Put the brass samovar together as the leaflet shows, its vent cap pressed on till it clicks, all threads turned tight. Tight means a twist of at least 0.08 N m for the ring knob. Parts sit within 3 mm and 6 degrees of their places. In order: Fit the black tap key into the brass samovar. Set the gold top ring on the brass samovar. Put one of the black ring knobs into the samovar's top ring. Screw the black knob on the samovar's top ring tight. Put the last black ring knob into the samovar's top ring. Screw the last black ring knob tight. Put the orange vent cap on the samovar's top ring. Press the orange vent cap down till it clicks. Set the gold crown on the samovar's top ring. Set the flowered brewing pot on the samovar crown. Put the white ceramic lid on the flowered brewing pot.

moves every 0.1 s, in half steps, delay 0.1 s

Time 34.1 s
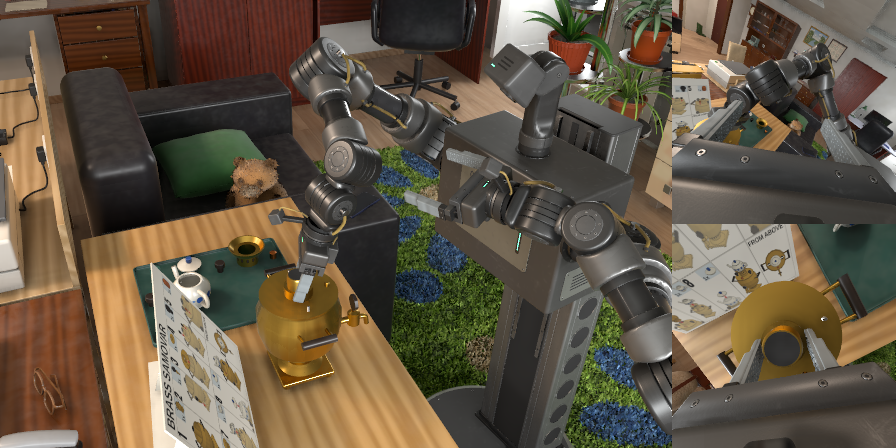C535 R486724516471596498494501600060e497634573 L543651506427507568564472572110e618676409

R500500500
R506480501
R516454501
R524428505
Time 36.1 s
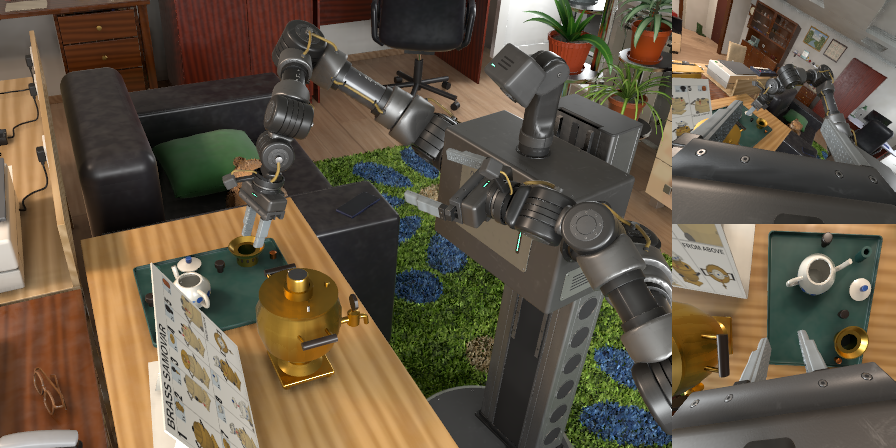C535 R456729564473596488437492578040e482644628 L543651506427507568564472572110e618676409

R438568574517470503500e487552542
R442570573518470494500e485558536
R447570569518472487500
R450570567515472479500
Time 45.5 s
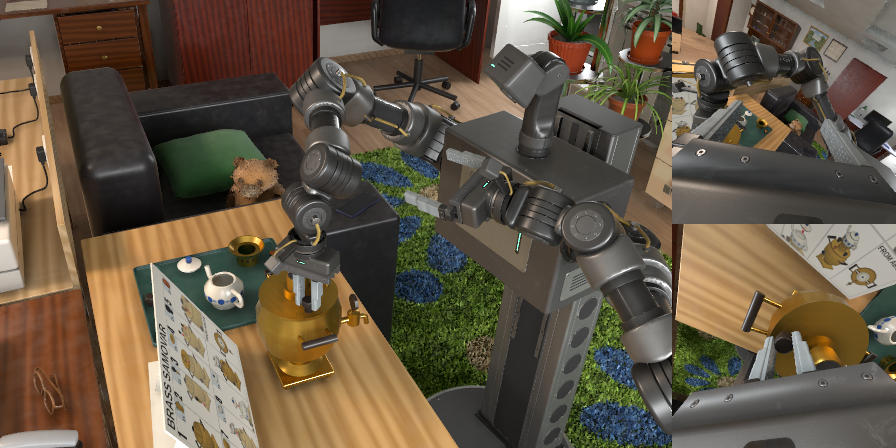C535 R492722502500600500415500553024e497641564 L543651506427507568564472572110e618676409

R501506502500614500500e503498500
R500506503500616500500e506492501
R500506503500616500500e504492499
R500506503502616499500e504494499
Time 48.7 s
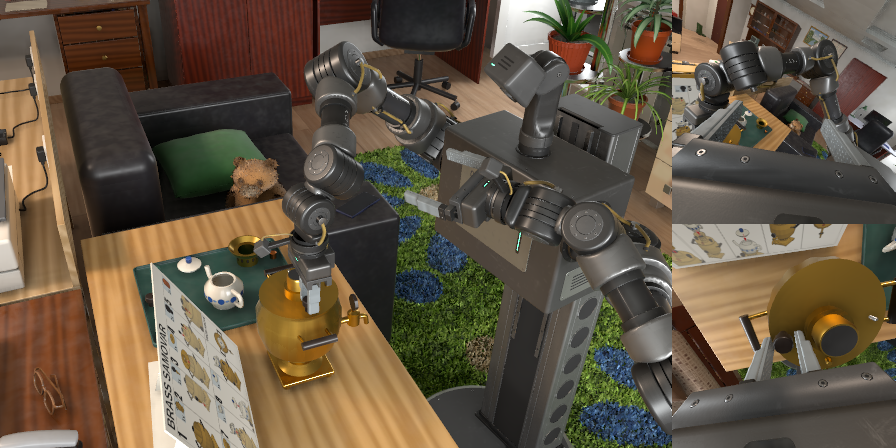C535 R492723502500600500453500588031e505632563 L543651506427507568564472572110e618676409

R500502500500382500500
R498502501500380500500e504494502
R501502502500380500500e500498503
R501502502500382500500
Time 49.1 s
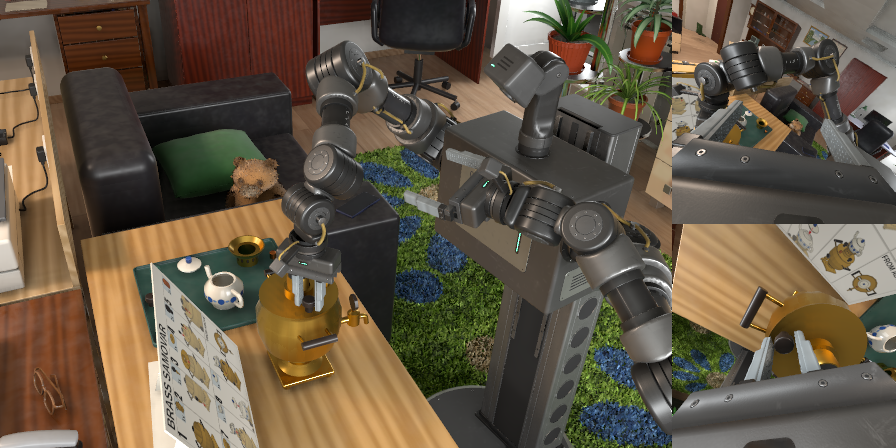C535 R492722502500600500403500526031e505632563 L543651506427507568564472572110e618676409

R500502500500382500500e504496502
R500502500500382500500e500500503
R500502500500382500500
R500502500500384500500e504494502
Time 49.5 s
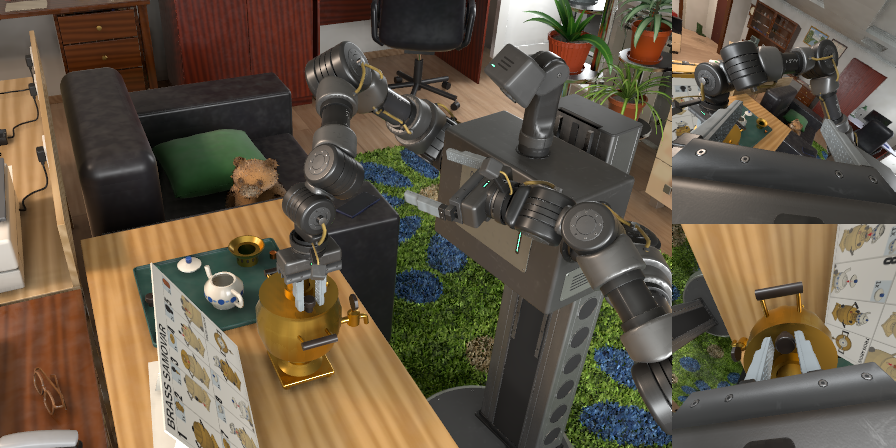C535 R492723502500600500415500447031e504632564 L543651506427507568564472572110e618676409

R501502502500384500500e498498501
R500502500500400500500e497500502
R498502501500422500500
R500502500500454500500
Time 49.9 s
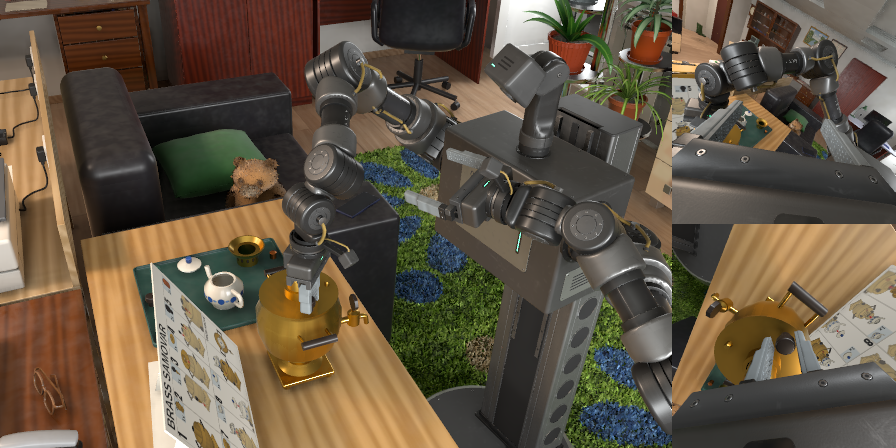C535 R492722502500600500476500403031e504632564 L543651506427507568564472572110e618676409

hold
hold
hold
hold
R500502500500526500477
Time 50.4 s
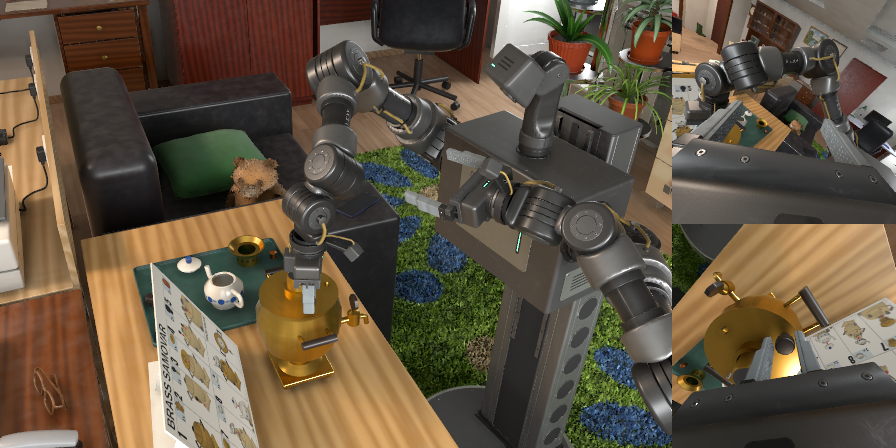C535 R492722502500600500497500400031e505632564 L543651506427507568564472572110e618676409

R500502500500556500500
R500502500500586500500
R500502503500604500500
R500502503500612500500
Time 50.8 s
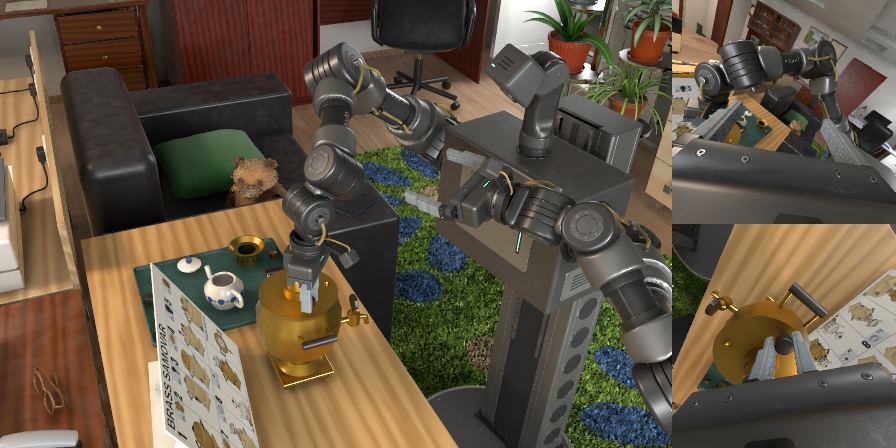C535 R492722502500600500464500407024e503633564 L543651506427507568564472572110e618676409

R500502503500614500500
R500502503500614500500
R500502503500616500500
R500504503500616500500
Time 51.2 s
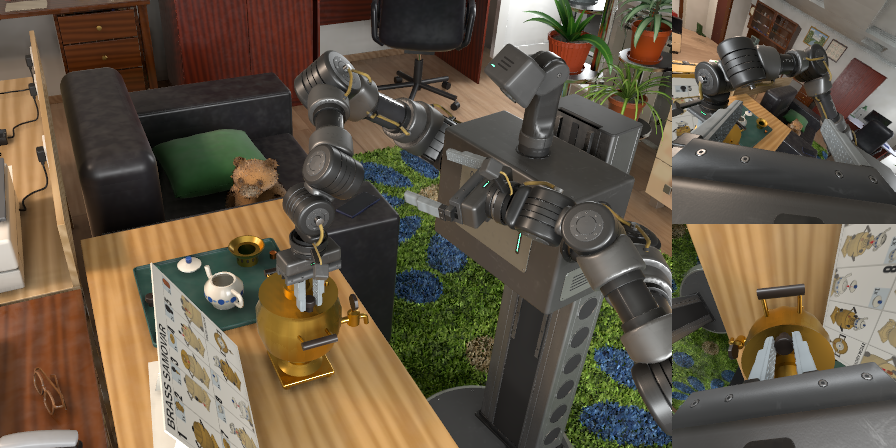C535 R492722502500600500405500469024e498639564 L543651505427507568564472572110e618676409

R500504503500614500500e492508503
R501504502500616500500e498500504
R502504503500616500500e501496502
R502504503500614500500e500498503
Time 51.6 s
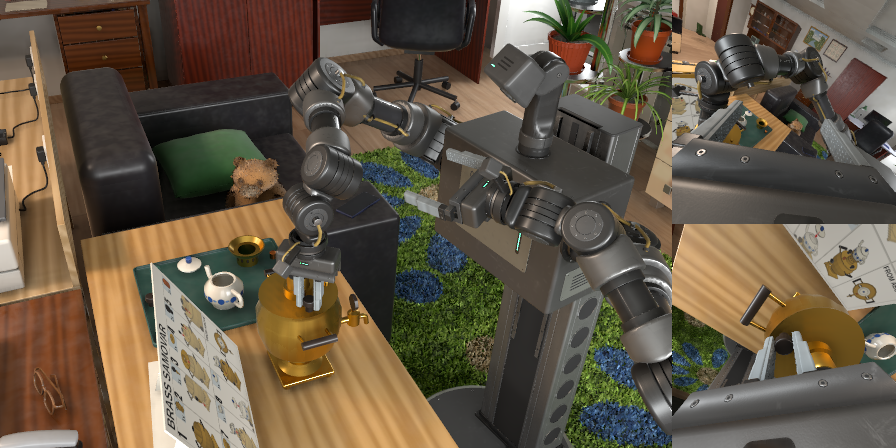C535 R492722502500600500407500537024e497641564 L543651506427507568564472572110e618676409

R501504502500616500500e504494502
R501504502500614500500e504494502
R501504502500614500500e504492502
R500504500500614500500e501498502
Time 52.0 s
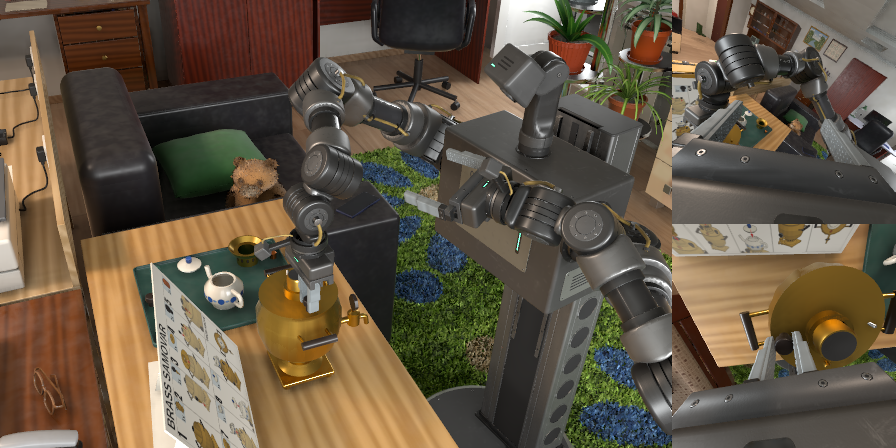C535 R492722502500600500462500593024e497641564 L543651506427507568564472572110e618676409

R500504500500614500500e502496503
R500504500500614500500e504494502
R500504500500614500500e503496500
R502504499500614500500e503496500
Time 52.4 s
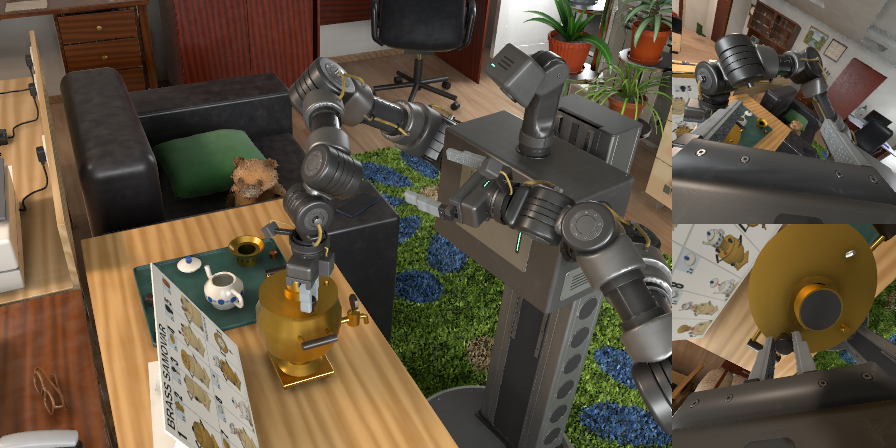C535 R492723503500600500540500592024e497641564 L543651506427507568564472572110e618676409

R500504500500616500500e501498502
R500504500500614500500e504494502
R499504498500616500500e503496500
R499504498500614500500e504494499
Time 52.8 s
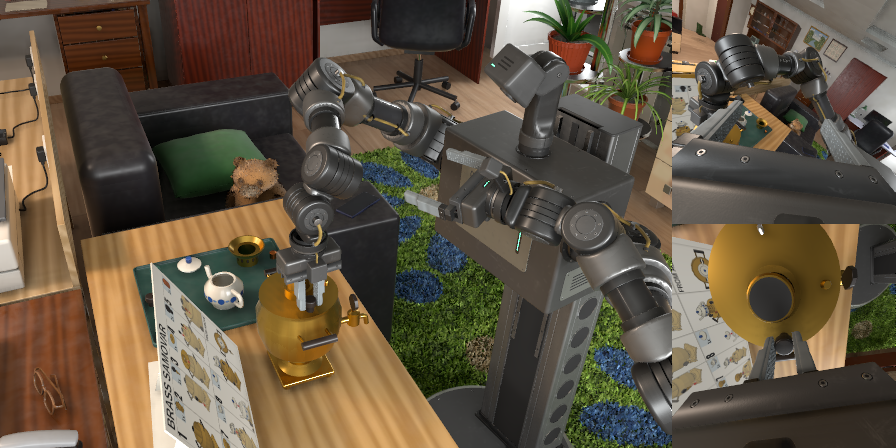C535 R492723503500600500593500536024e497641564 L543651506427507568564472572110e618676409

R499504498500612500500
R500504500500598500500e504494502
R500504500500572500510
R500504500500518500507
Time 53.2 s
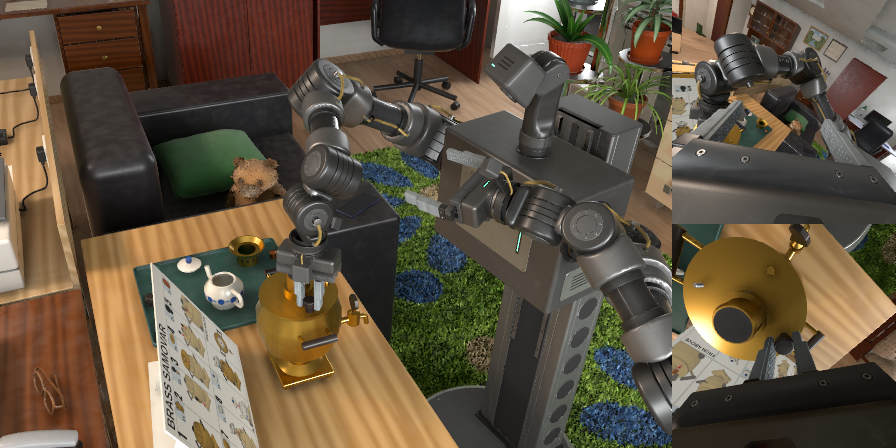C535 R492723502500600500590500457024e497641564 L543651506427507568564472572110e618676409

R500504500500462500500
R498502501500418500500e517474503
R501500502500394500500
R501500502500384500500
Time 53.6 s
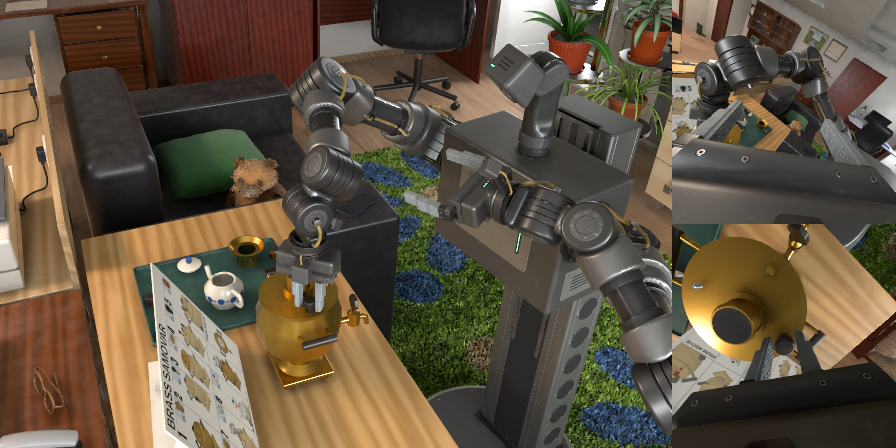C535 R492723502500600500597500476031e498640564 L543651506427507568564472572110e618676409

R500502500500380500500
R498504501498384501500e527470503
R500502500498384501500
R501500502500382500500
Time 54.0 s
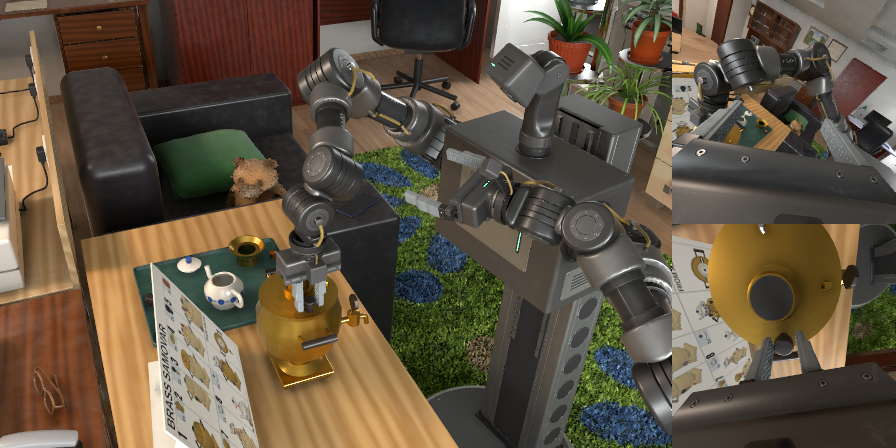C535 R492723502500600500584500554031e502635564 L543651506427507568564472572110e618676409

R503500500500380500500e514486499
R500502500500384500500e501496502
R497504500500382500500
R498502501500382500500e504494502
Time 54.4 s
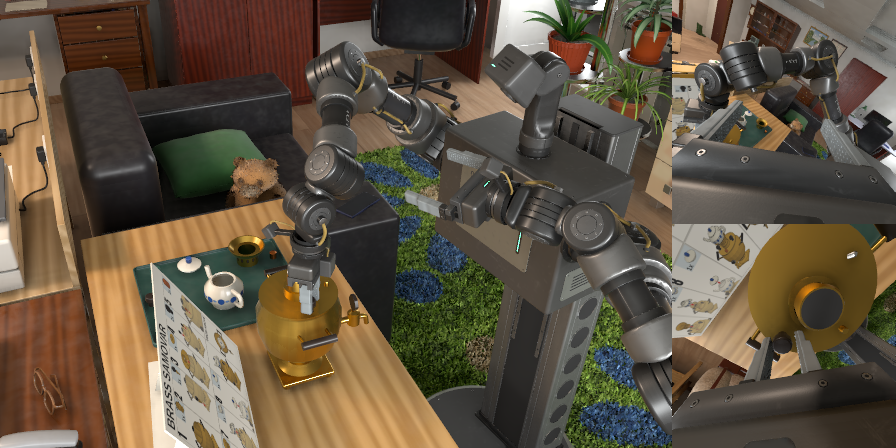C535 R492723502500600500509500600031e504632563 L543651506427507568564472572110e618676409

R501502502500382500500e500498503
R503502500500382500500
R500502500500382500500e504494502
R500502500500382500500e500498503
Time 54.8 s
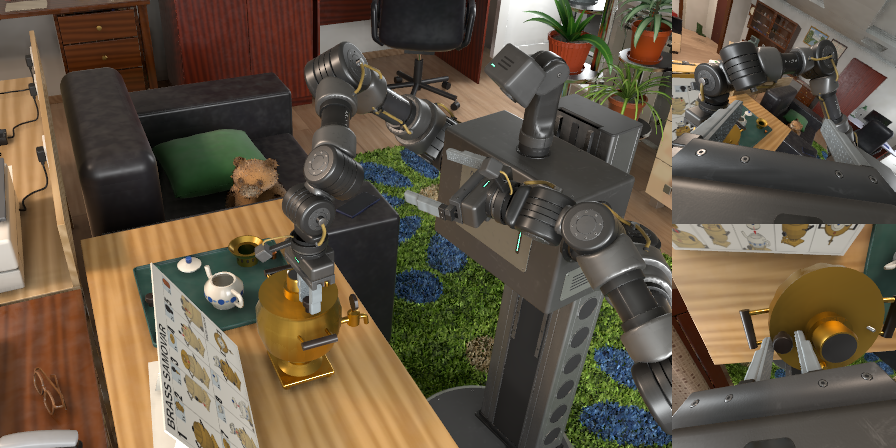C535 R492723502500600500441500581031e505632563 L543651506427507568564472572110e618676409

R500502500500382500500
R498502501500382500500e502494503
R500502500500382500500e498500504
R500502500499382498500
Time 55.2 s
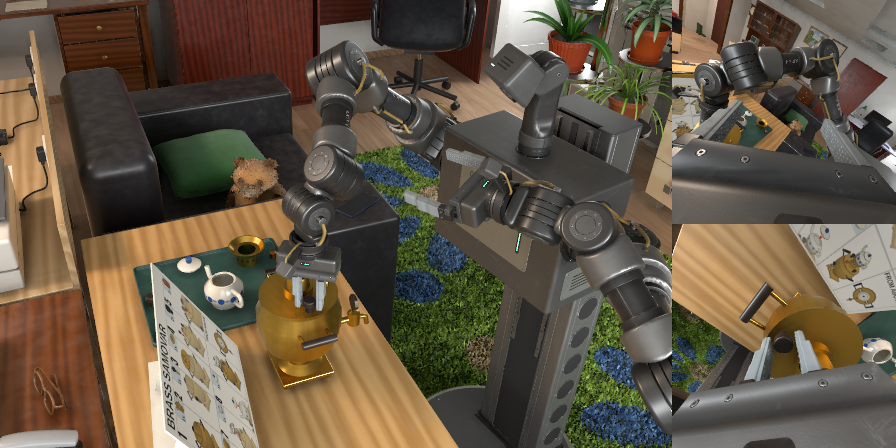C535 R492723503500600500401500511031e505632563 L543651506427507568564472572110e618676409

R500502500500382500500e504494502
R500502500500382500500e501498502
R501502502500382500500e503498500
R500502500500384500500e506494501
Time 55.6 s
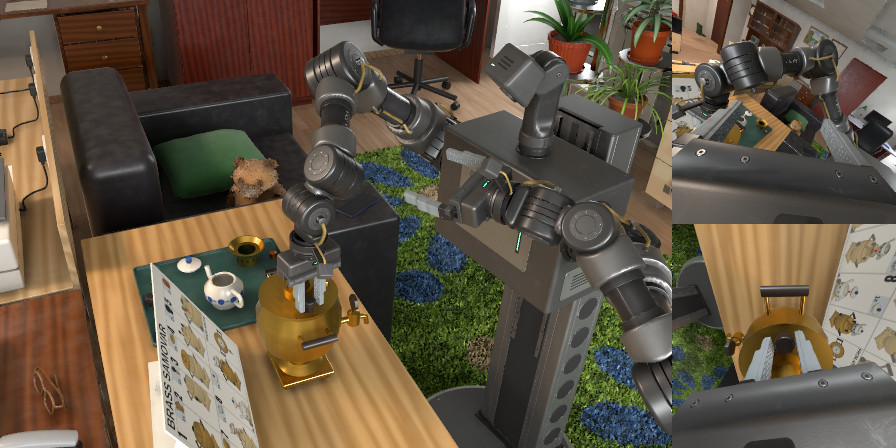C535 R492723502500600500424500435031e504632564 L543651506427507568564472572110e618676409

R500502500500386500500
R500502500500400500500
R501502502500422500500
R501502502500454500500
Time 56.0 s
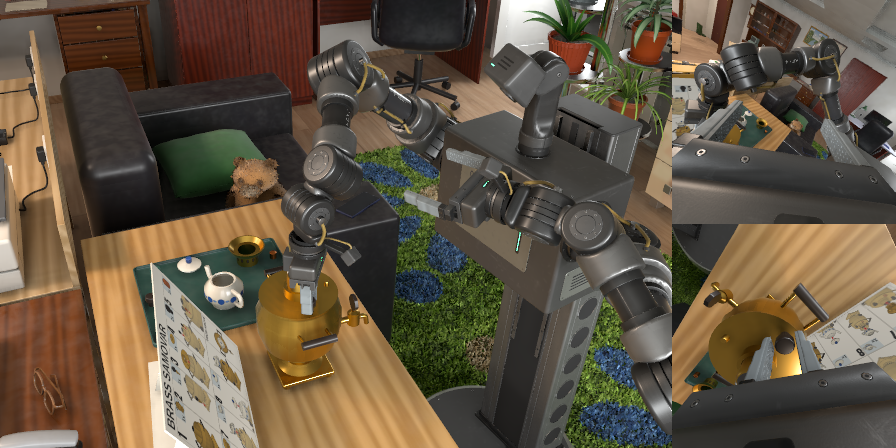C535 R492723502500600500491500400031e506631563 L543651506427507568564472572110e618676409

hold
hold
R500502500
hold
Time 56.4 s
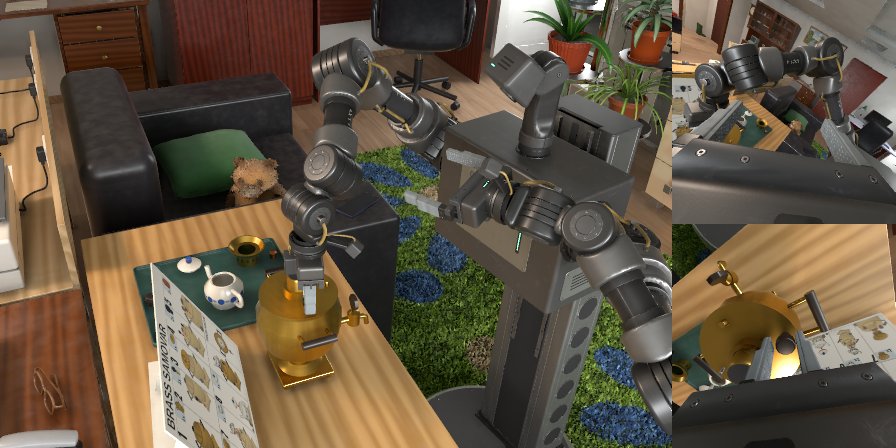C535 R492723503500600500511500401031e507630563 L543651506427507568564472572110e618676409

hold
hold
R502502499
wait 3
R500502500500526500476
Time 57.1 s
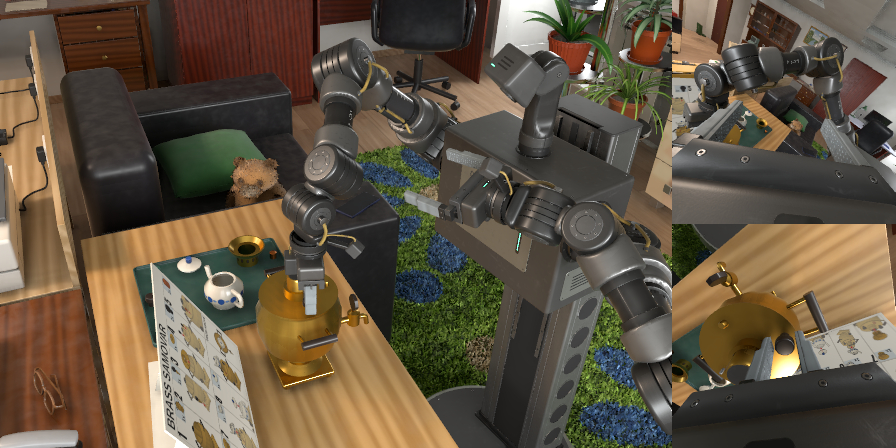C535 R492723502500600500511500401031e507630563 L543651506427507568564472572110e618676409

R500502500500556500500
R498502501500586500500
R498502501500604500500
R498504501500614500500
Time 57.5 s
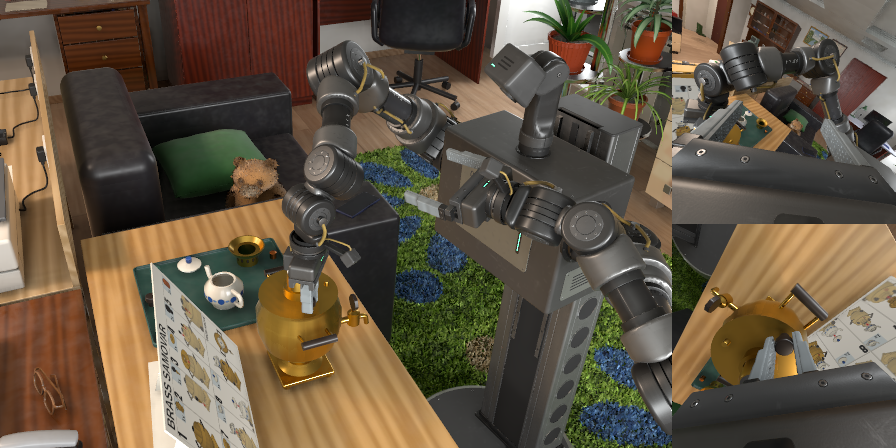C535 R492723502500600500459500409024e504633563 L543651506427507568564472572110e618676409

R501504502500618500500
R501504502500618500500
R501504502500616500500
R501504502500616500500
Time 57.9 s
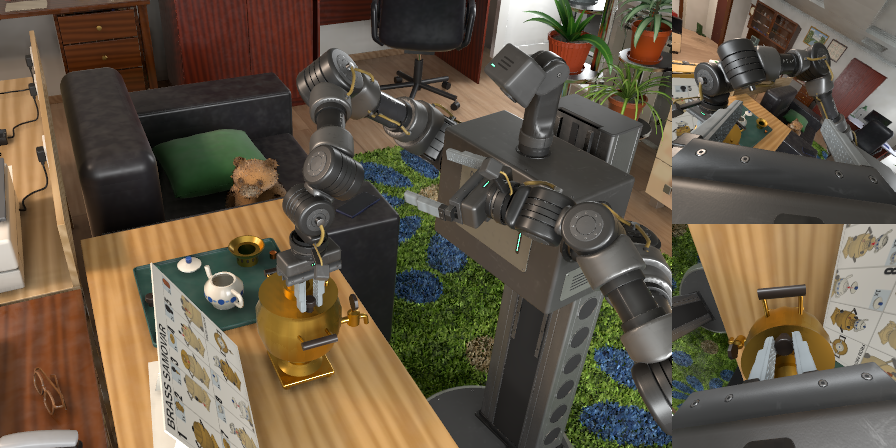C535 R492723502500600500409500458024e501636564 L543651506427507568564472572110e618676409

R501504502500616500500
R501504502500616500500
R501504502500616500500e496504501
R501504502500618500500
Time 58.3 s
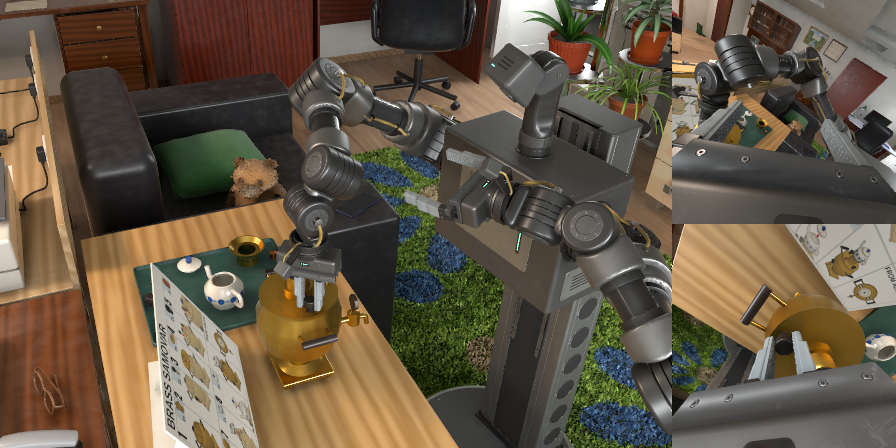C535 R492723502500600500407500536024e497641564 L543651506427507568564472572110e618676409

R501504502500618500500e504494502
R500504500500616500500e504494502
R500504500500616500500e506492501
R500504500500616500500e506494501
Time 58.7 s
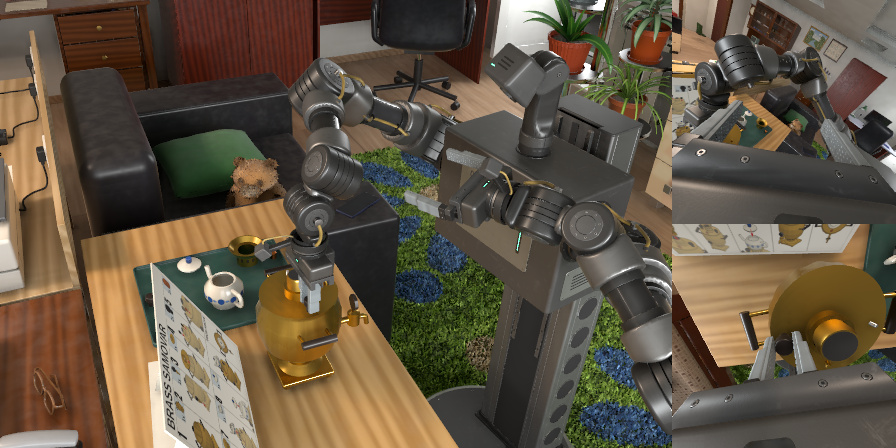C535 R492723502500600500462500593024e496641564 L543651506427507568564472572110e618676409

R500504500500618500500e503496500
R500504500500618500500e503496500
R500504500500618500500e500498500
R500504500500616500500e506494501
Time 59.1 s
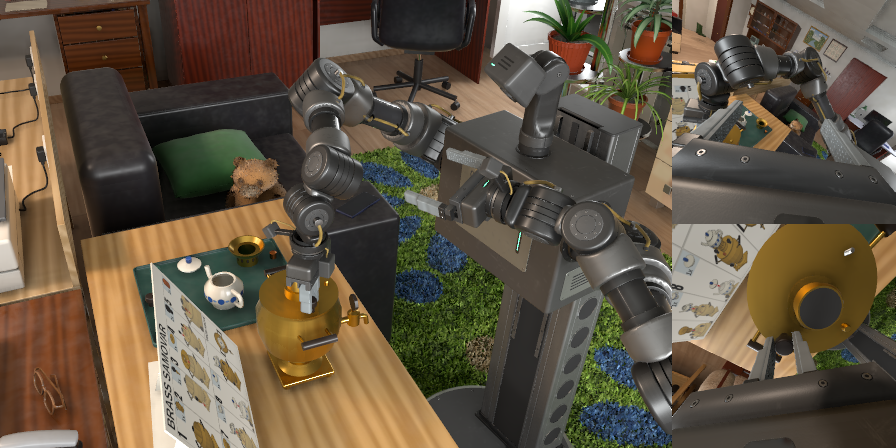C535 R492723502500600500541500591024e496641564 L543651506427507568564472572110e618676409

R500504500500618500500e503496500
R500504500500616500500e504494499
R499504498500616500500e500498500
R499504498500616500500e503498500
